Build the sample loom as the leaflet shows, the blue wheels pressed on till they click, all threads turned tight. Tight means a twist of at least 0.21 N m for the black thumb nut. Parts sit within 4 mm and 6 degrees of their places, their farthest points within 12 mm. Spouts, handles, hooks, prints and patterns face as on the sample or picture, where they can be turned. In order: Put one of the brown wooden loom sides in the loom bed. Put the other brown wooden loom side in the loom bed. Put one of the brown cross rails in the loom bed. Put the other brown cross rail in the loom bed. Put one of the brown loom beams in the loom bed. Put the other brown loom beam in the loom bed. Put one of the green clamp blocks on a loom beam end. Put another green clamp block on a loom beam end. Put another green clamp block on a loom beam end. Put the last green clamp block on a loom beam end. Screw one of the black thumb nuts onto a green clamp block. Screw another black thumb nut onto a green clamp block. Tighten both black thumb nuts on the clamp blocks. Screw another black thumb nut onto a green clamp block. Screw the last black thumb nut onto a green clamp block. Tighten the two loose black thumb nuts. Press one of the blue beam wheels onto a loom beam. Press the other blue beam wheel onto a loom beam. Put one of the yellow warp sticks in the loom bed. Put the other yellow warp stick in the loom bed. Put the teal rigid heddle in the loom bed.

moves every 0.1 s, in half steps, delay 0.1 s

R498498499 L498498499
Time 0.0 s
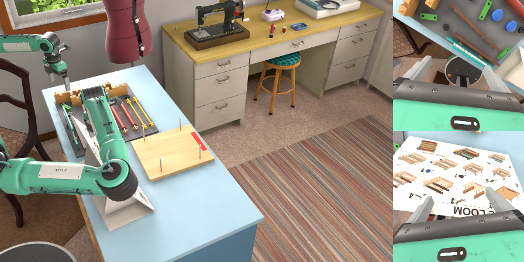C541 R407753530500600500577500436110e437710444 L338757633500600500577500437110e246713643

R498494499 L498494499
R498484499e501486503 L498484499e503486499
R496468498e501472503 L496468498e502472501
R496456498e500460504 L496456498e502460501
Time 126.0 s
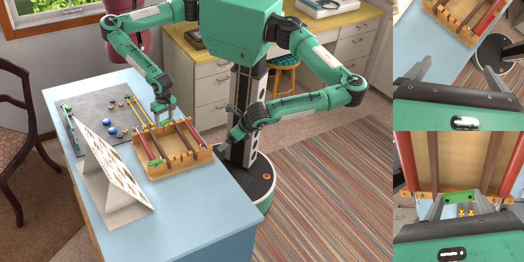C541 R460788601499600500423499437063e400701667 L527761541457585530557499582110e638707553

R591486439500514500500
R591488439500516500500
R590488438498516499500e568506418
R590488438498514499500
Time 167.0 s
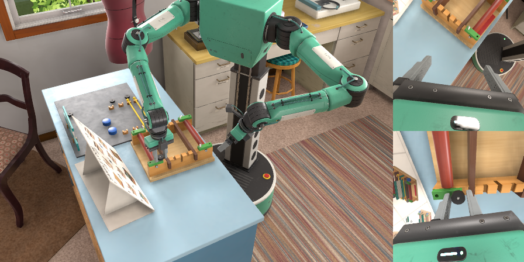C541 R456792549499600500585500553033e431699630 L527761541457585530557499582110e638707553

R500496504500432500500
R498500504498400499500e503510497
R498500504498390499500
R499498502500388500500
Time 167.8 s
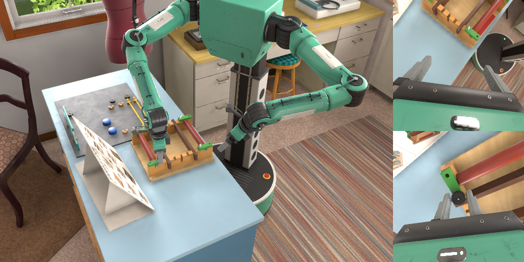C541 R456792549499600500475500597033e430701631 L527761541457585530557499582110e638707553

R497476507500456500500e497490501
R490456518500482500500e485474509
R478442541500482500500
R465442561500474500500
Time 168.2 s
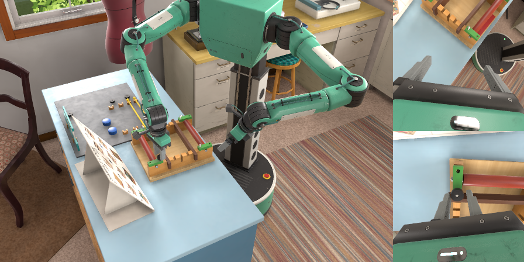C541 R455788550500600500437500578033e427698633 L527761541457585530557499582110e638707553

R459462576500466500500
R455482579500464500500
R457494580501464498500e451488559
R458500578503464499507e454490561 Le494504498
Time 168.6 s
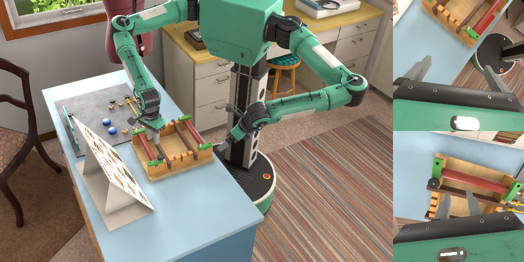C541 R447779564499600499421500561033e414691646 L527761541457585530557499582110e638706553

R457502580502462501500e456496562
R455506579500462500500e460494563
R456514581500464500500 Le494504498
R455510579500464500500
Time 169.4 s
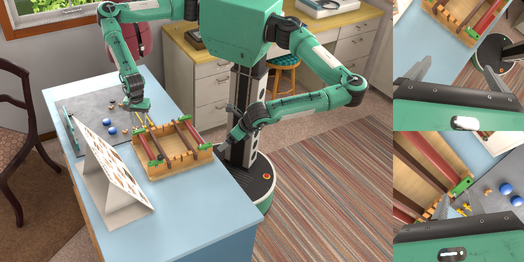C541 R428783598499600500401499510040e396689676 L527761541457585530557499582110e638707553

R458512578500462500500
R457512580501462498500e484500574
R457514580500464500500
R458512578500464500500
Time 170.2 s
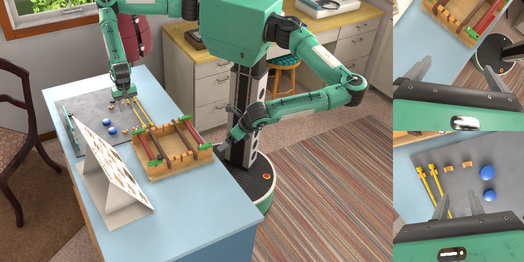C541 R409789631500600500410500456040e390691711 L527761541457585530557499582110e638707553

R457514580500464500500e509512580
R458512578500464500500e512508573
R459512576500462500500e514506569
R458514578499462502500e518510569
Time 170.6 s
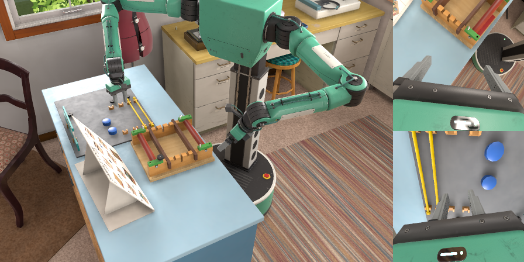C541 R400793648500600500426500433040e392694730 L527761541457585530557499582110e638707553

R458514578501464503500e522514570
R458514578502464501500
R458516578500462500500
R460516572500464500500
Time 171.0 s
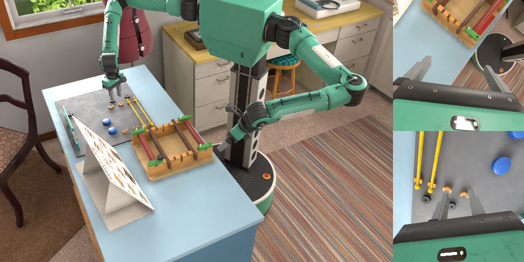C541 R390796665500600501447501415040e396696746 L527761541457585530557499582110e638707553

R467516566500470500500
R474516550500476500500
R485514530500484500500
R494510515499492502500
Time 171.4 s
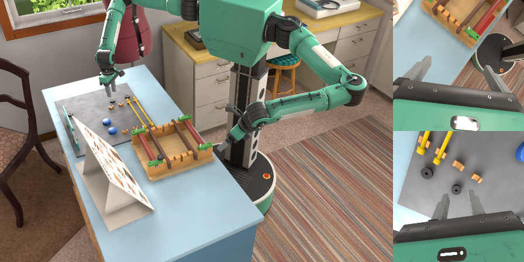C541 R383800679500600501468501405040e401697756 L527761541457585530557499582110e638707553

hold
hold
hold
R501498503
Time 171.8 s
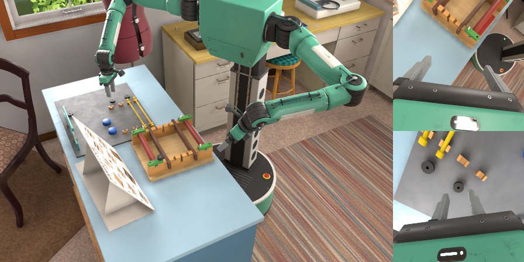C541 R382801681499600501471500404040e401697757 L527761541457585530557499582110e638707553

R501506503
R502518501
R503532499
R503546499
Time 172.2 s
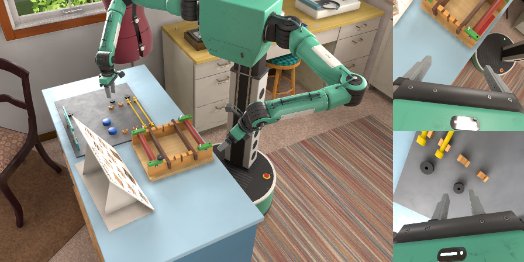C541 R382804681499600501471500404040e401697756 L527761541457585530557499582110e638707553

R502546501
R502534501500500500500
R501518503
R504508502
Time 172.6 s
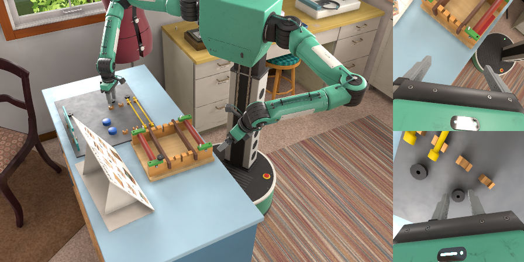C541 R382813681500600501471501404040e398699751 L526761541457585530557499582110e638707553

hold
R502498501
R502498501500500500460
hold
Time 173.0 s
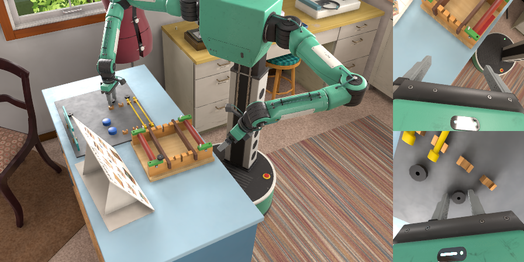C541 R382814681500600501471501404036e398699750 L527761541457585530557499582110e638707553

hold
hold
R502494501
R503482499
R508466497500496500500
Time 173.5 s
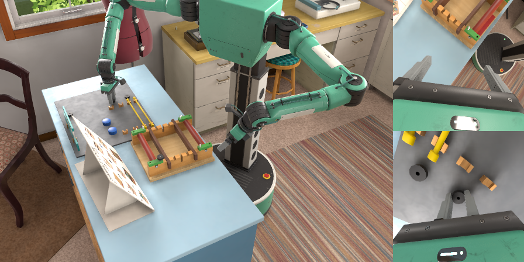C541 R382814681500600501471501404025e398699750 L527761541457585530557499582110e638707553

R523446488500484500500
R538436477500474500500
R550444469500468500500
R556458465500464500500
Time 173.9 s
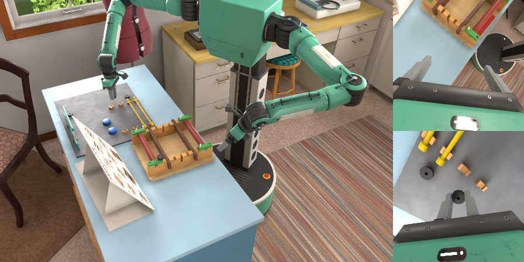C541 R386804678499600501482501402025e400698754 L527761541457585530557499582110e638707553

R556470465500462500500
R556478465500462500500
R556482465500464500500
R556486465500464500500
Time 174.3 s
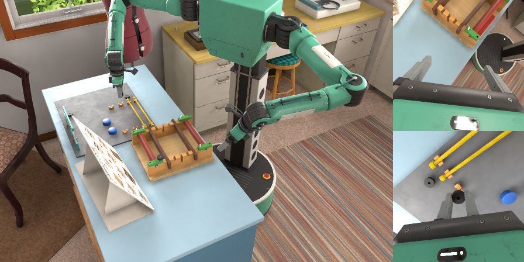C541 R398797670499600501509501400025e398697751 L527761541457585530557499582110e638707553

R556488465501462498500
R556488465501462498500
R556488465498464499500e484498452
R556490465498464499500
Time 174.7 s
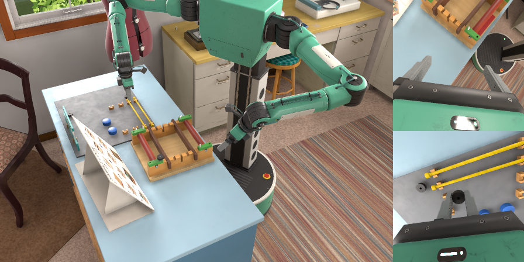C541 R409794662499600501536502407025e395698743 L527761541457585530557499582110e638707553

R555490467500464500500
R555490467500462500500
R556488465498462499500
R554488465498464499500
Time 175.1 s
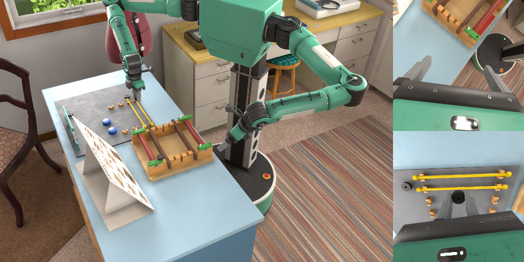C541 R421792654499600501561501421025e392698732 L527761541457585530557499582110e638707553

R554490466500464500500e490498433
R555490467500462500500e493496425
R555490467500462500500
R555490467500464500500
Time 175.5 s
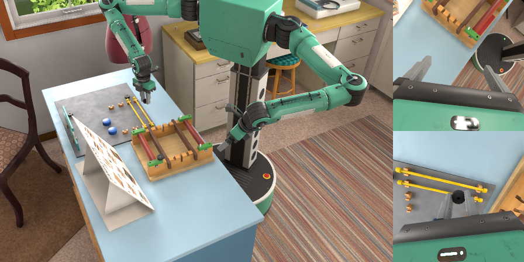C541 R433790646499600500580501441025e390698719 L527761541457585530557499582110e638707553

R555490467500464500500
R556490465498464499500
R556490465499464497500
R554490466501462498500
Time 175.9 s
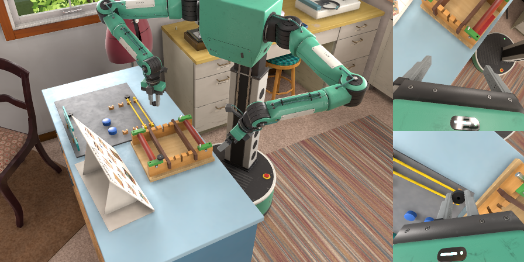C541 R445789638499600500594501465025e390698704 L527761541457585530557499582110e638707553

R554490466500462500500e512494422
R554490466500464500500e514488421
R555490467500464500500e518492423
R555490467498462499500
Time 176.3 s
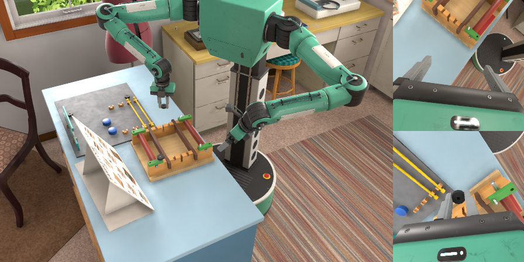C541 R457787630499600500600501492025e393697687 L527761541457585530557499582110e638707553

R554492466498462499500
R552494466500464500500
R548496470500468500500
R543500477498472499500
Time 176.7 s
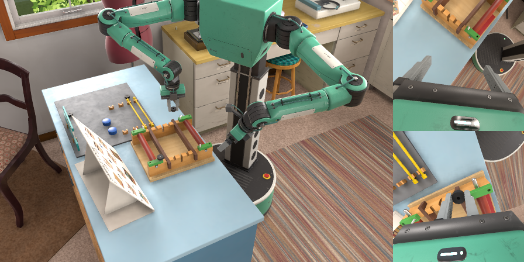C541 R468785622499600500598501520025e398697671 L527761541457585530557499582110e638707553

R529504484498480499500
R517506492500490500500
R507504499500496500500
hold
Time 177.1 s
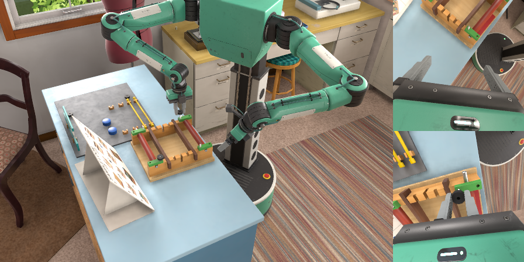C541 R475786618499600500594501535025e402697663 L527761541457585530557499582110e638707553

hold
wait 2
R499504502
R497510501
R499512502
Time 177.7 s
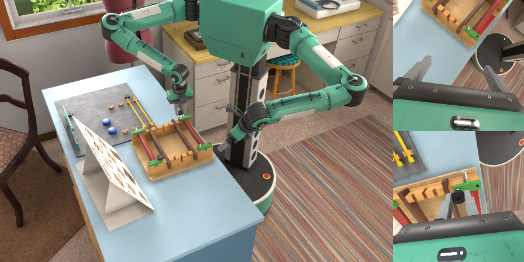C541 R475787618499600500594501535025e402698663 L527761541457585530557499582110e638707553

R498508504
hold
R499500506
R498500504
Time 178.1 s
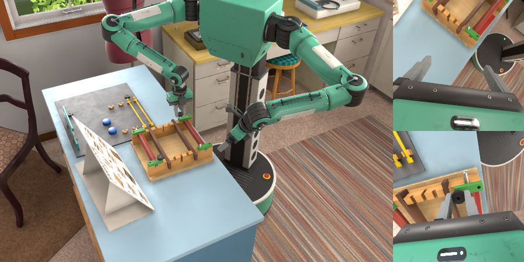C541 R475789618499600500594501535025e402699663 L527761541457585530557499582110e638707553

R497500501
R498500499
R501498498
R503498499
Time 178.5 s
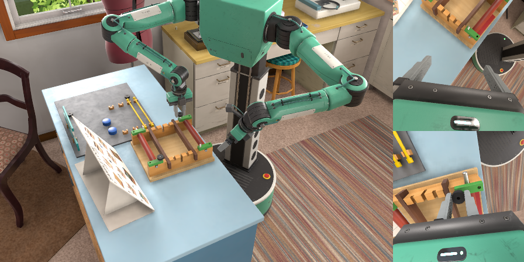C541 R475789618499600500594501535025e402699663 L527761541457585530557499582110e638707553

R504498502
R503500503
hold
R500498504
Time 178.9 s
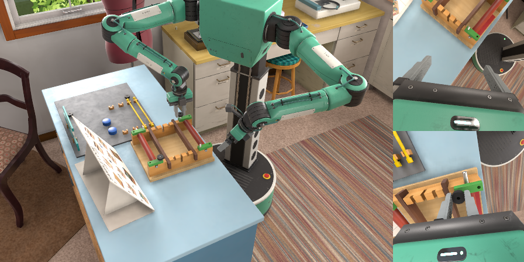C541 R475789618499600500594501535025e402699662 L527761541457585530557499582110e638707553

R499498506
R498500504
R499502502
R500502500
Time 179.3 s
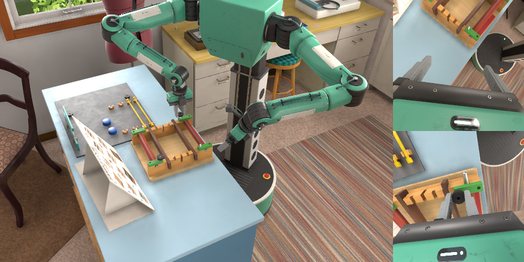C541 R475789618499600500593501535025e402699663 L527761541457585530557499582110e638707553

hold
hold
hold
R501504503 L492500503500496500500
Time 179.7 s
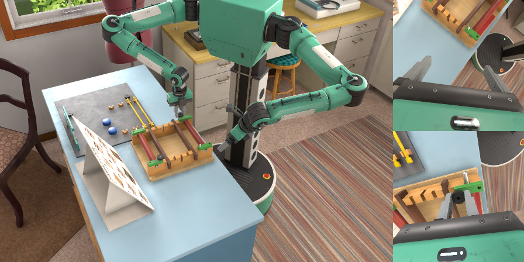C541 R475790618499600500594501535025e402700663 L527761541457585530557499582110e638707553

R501510503 L483502504499488497500
R499512502 L470508504496480494500
R498510504500506500500 L459510504495472491500
R500506504500544500500 L452512506495466491500
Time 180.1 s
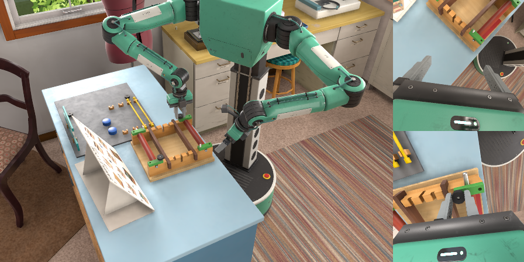C541 R475792618499600500594501535025e403701662 L522762541457587524548499588110e636707552

R501504503500588500500e499524506 L450512505495464491460
R501504503500608500500 L450512505496464489460
R501504503500610500500 L452512506496466489460
R501504503500610500500 L452512506498466490460e442494482
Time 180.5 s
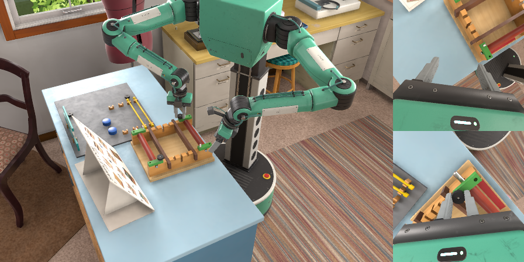C541 R475792618499600500597501474025e402705664 L512765541459591510523499597071e627707549

R501504503500612500500 L454512506498464488500
R501504503500612500500 L455510504498464488500
R500504500500612500500e502530510 L454512506498464488500
R500502500500610500500 L454512506500464489500
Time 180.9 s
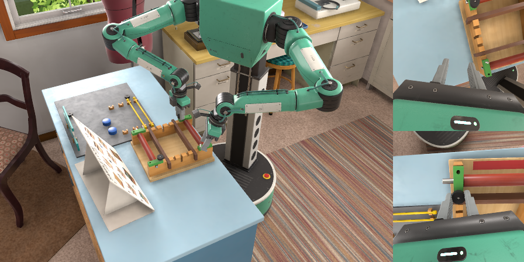C541 R475792618499600500547500412025e401712667 L501768542465594499497500600040e614706545

R500502500500610500500 L454512506502464490500
R500502500500612500500 L454512506503464488500
R500502500500612500500 L454512506503466488500
R500502500500612500500e503530512 L456512507502466490500
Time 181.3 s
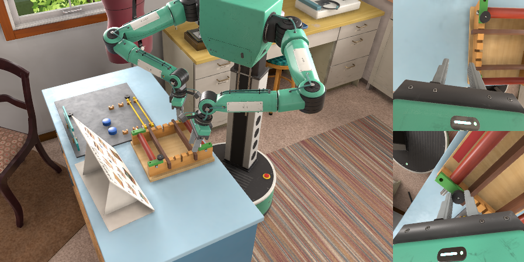C541 R475792618499600500468500405025e402718670 L491771543475596492470500595040e599707544

R500502500500612500500 L456514507504464491500
R500502500500612500500 L455512509504464491500
R500502500500610500500 L455512509507466490500
R499502502500610500500e505528513 L455512509506466492500
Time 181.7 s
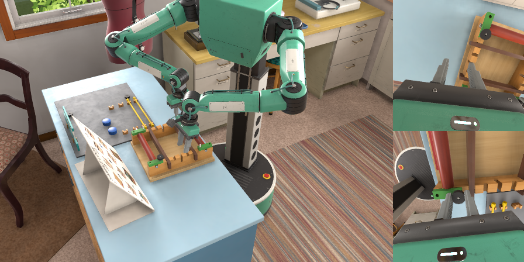C541 R475792618500600500409500459025e402725673 L481774544485598490446500584040e583709544

R499502502500612500500 L455512509506466492500
R499502502502612501500 L455512509506464492500e427502519
R499500502502612501500 L454512511508464492500
R499500502502612501500 L454510511507466494500
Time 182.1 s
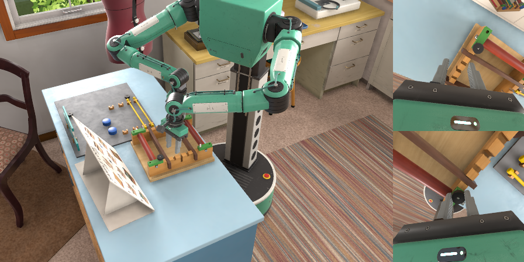C541 R475792618500600500408500539025e404731676 L471778546494599492426501567040e568710548

R499500502502612501500 L457512510509466495500
R499500502502610501500e512532514 L459510509509468495500
R499500502502610501500 L466508509506474496500
R499500502502612501500 L475504507505482498500
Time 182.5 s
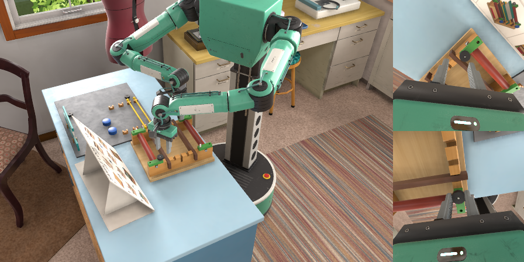C541 R475792618500600500465500594025e406739680 L461780547499600498412501547040e555712553

R499500502502604501500e515532511 L486502503503490499500
R499500502502566501500 L495500502500496500500
hold
hold
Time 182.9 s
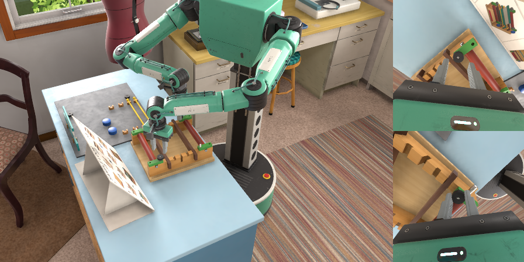C541 R475792618499600500524501597025e409745682 L458781548500600499409501541040e550713556

hold
R499500502502500501510
R499500502502500501508
hold
hold
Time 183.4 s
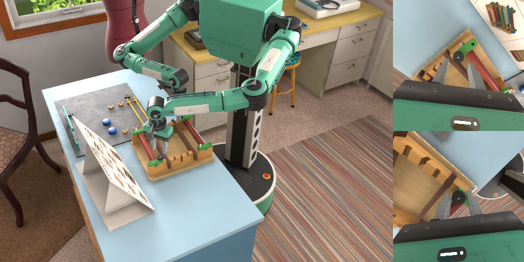C541 R475792618499600500525500597033e409746682 L458781548500600499409501541040e550713556

R504498502500476500500 L502498501500480500500
R504498502500432500500 L502498501500444500500
R502498501500400500500 L502498501500420500500
R500498500498390499500e482458486 L504498502500414500500e497504503
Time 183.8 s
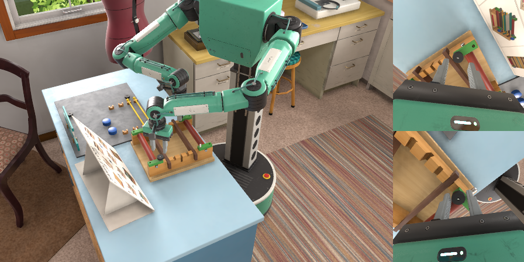C541 R475792618499600500502500600033e408744681 L458781548500600499403501523040e550714556

R502498501500390500500 L504500502499430502494
R502496501500390500500 L502500501499460502500
R504498502500390500500 L502502501500480500500
R501498503500390500500e489462485 L502502501500484500500
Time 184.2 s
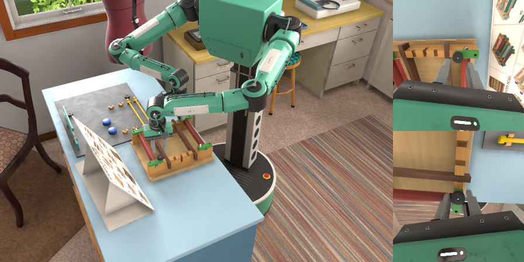C541 R475792618499600500428500570033e405736678 L458781548500600499403500474034e550715556

R502498501500390500500 L503502503500482500500
R502498501500390500500 L504502502500482500500
R502498501500390500500 L502504501500482500500
R502496501500390500500e494464482 L502502501500482500500
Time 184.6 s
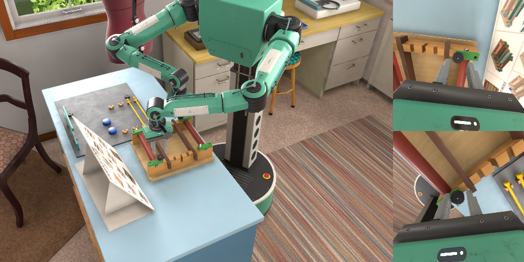C541 R475792618499600500400499495033e403728675 L458782548501600499408500462034e550716556

R504498502500390500500 L502502501500482500500
R504498502500390500500 L504502502500482500500
R504498502500390500500 L504502502499482502500
R502498501500390500500e496466483 L502502501499482502500
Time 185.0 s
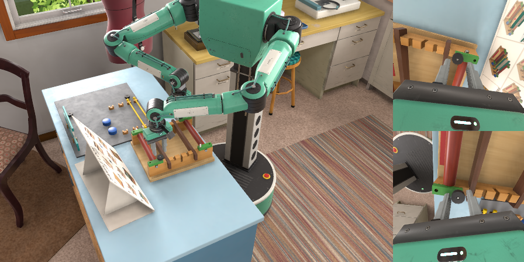C541 R475792618499600500436500423033e402722672 L458783547501600499414500449034e549717557

R502498501500390500500 L502504501500480500500e492500503
R502498501500390500500 L502504501500480500500
R504498502500390500500 L502502501500482500500
R504498502500390500500 L504502502500482500500
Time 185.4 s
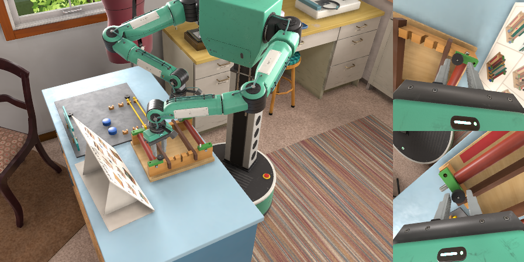C541 R475792618499600500513500401033e401715669 L458784547501600499422500437034e549717557

R502496501500390500500e502470486 L504502502500482500500
R502498501500390500500 L504502502500482500500
R501498503500390500500e502466486 L501504503500482500500
R503498503498390499500 L501504503500482500500
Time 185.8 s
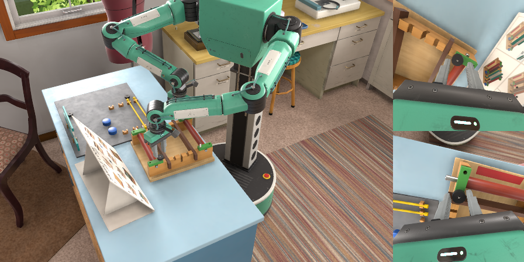C541 R475792618499600500582501442033e402709666 L458785547501600499431500427034e549718557

R502498501498390499500 L502508501500484500500
R502498501500390500500 L504520502500490500500
R502498501500414500500 L504526502499494502500
R502498501500458500500 L502526501
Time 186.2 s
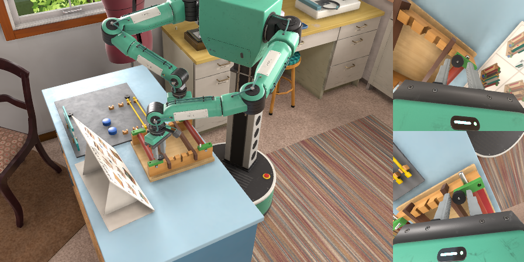C541 R475792618499600500598501521033e402702663 L458788547501600499440500420034e549720558

L502518501
hold
hold
R502498501500500500492 L504496502500500500492
